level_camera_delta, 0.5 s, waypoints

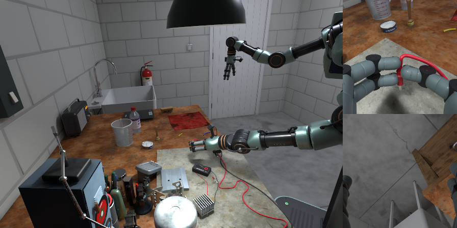R 415 317 1427, 0 100 0, -60 0 -80, 126, tips 0 -75 146, 12 74 147, -12 74 147. L 70 474 763, -75 36 56, 65 20 74, 1, tips 0 10 129, 12 -7 130, -12 -9 130. Camera 1410, -2 39 92, 100 6 0

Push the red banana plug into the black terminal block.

R500500500500500500500 L556502448533464521499t500485490i500511493m500513493
